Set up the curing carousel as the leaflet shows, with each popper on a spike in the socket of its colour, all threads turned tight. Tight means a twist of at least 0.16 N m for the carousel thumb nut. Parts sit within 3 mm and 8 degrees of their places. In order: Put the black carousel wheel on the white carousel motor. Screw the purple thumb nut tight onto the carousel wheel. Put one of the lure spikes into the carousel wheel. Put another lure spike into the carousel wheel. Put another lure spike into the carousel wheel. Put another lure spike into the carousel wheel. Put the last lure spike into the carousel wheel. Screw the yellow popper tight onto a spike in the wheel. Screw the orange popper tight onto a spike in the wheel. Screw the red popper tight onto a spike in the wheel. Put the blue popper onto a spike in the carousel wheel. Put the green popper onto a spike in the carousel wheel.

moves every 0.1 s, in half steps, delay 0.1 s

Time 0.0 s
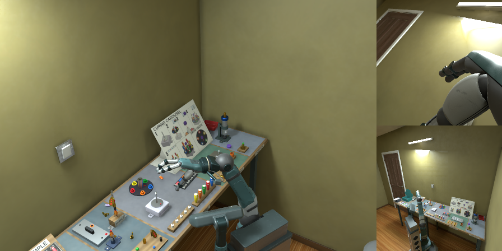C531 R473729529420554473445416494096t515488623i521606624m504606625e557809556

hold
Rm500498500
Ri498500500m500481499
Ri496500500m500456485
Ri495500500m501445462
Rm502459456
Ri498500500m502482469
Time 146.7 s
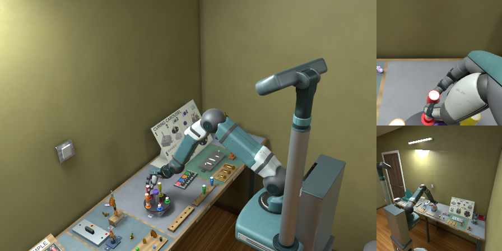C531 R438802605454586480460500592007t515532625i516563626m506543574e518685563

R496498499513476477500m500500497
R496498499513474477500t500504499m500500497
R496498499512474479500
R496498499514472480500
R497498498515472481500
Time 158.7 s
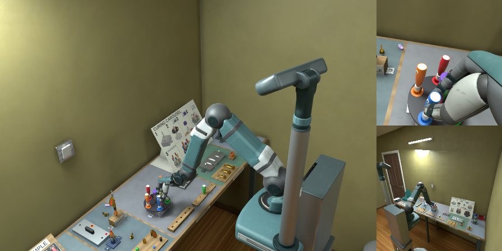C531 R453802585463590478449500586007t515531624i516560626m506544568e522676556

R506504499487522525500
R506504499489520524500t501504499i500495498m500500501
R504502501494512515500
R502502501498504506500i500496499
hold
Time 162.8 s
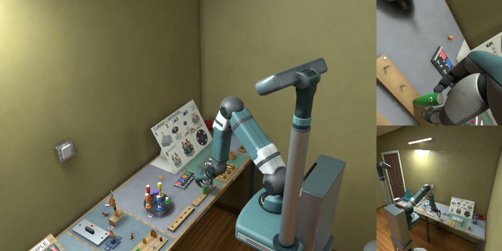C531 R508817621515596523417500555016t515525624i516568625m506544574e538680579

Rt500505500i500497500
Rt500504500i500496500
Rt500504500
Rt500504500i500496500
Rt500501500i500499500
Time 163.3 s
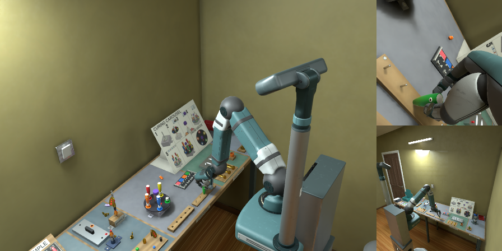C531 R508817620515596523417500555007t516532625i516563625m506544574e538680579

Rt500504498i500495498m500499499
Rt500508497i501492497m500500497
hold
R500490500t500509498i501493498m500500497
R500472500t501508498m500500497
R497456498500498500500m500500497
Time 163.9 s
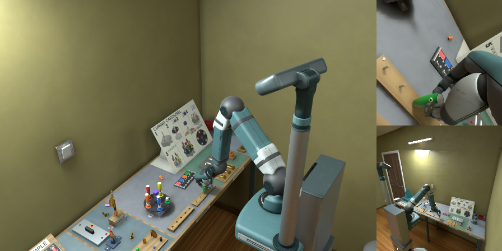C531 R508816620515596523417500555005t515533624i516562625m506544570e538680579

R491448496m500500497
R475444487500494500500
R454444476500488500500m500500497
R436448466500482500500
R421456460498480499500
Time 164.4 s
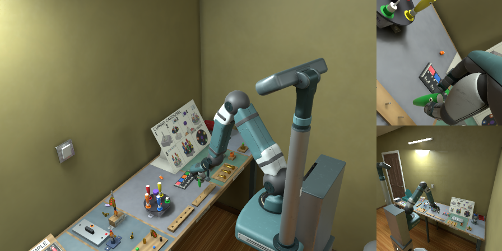C531 R500801617513596524413500549005t515533624i515562625m506544566e541669569

R414462456498480499500m500500497
R412464455500478500500
R411462453502480501500
R412464452499480502500
R417472455500482500500
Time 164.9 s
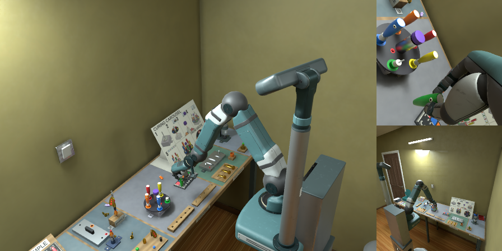C531 R480792607509596526406500533005t515533624i515562625m507544563e538665558

R427482462500484500500
R442500468499488502500
R460520477499492502500
R476532486
R490534493
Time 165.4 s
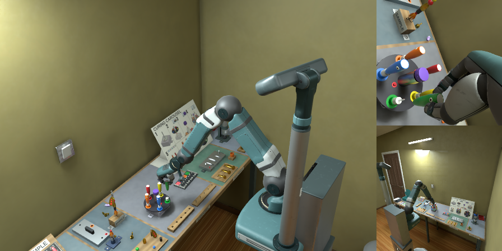C531 R462791598506596527402500520005t515533624i515562625m507544563e532667554

R498526496
hold
R500502500
hold
hold
R500510500t501506498i501494499m500501500
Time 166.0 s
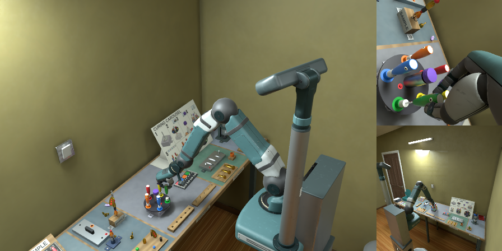C531 R461795597505596527402500520005t515533624i515562625m507544563e528670555

R500518500501498498500i501495499
R500522500504494498500t500504499i500496499m500500501
R500520500507492500500t500503499m500500502
R501518498514484500500i501496499m500499503
R501514496520478499500i501497499
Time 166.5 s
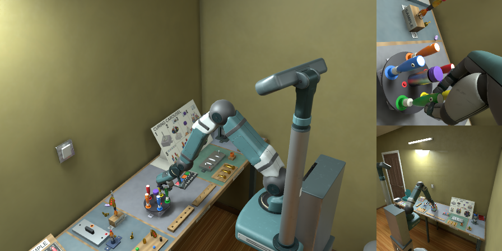C531 R461799597505595530401500517006t515533624i515563625m507545563e526673556

R501510496523476499500m500500502
R503506495523476499500i500497499m500500502
R502502497514486500500t500502500
hold
Rm500500501
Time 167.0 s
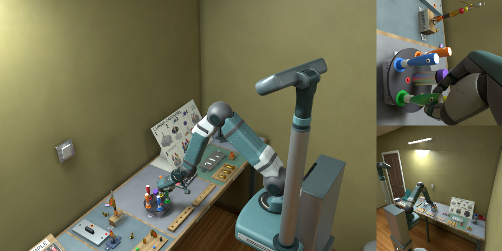C531 R461801597499588547400500498006t515533624i516563625m507544567e524674556

hold
Ri500498500
Rt500501500i500499500
R500498500t500499500i500501500m500500499
Rt500496500i500503500
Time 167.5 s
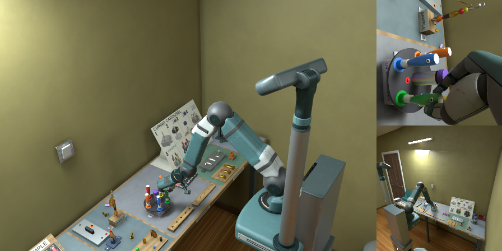C531 R461801597498588547400500497006t515532624i515563625m507544568e524674556

R500496500t500494500i500505500
R500482500t500486500i500513500m500500502
R502468501498500499500i500510500
R508464506493508500500i500507500m500500506
R514470512486518500500m500500505
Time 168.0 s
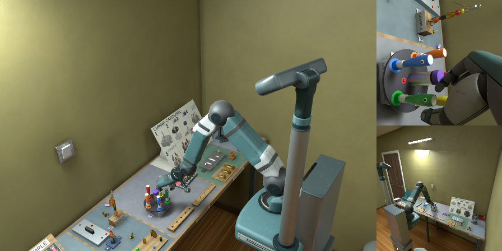C531 R461798597499588547400500498024t515520625i515574625m507544568e526672555

R519480518480524501500m500500504
R524486521480526501500
R527488521482528502500
R527488521482528505500
R527490521482528505500m500500501
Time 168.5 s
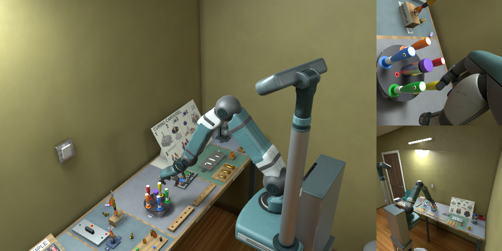C531 R467792600506595531402500519028t515517624i515576625m507544573e532667555

R525492520485526504500
R515494513491516503500
hold
hold
hold
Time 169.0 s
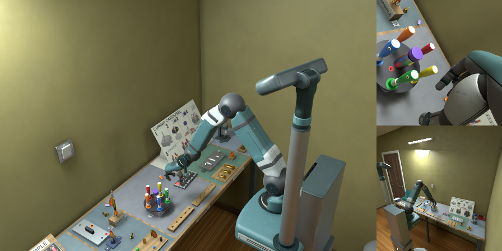C531 R472791603507598519407500537028t515517624i515576625m507544574e535666557

hold
hold
hold
hold
hold
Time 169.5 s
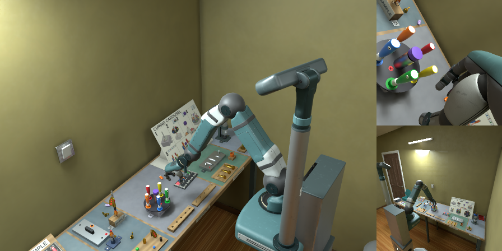C531 R472791603508598519407500537028t515517624i515576625m507544574e535666557

hold
hold
hold
hold
hold
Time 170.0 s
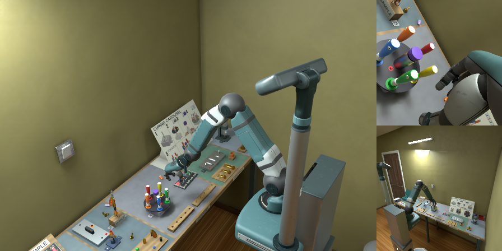C531 R472791603508598519407500536028t515517624i515576625m507544574e535666557

done
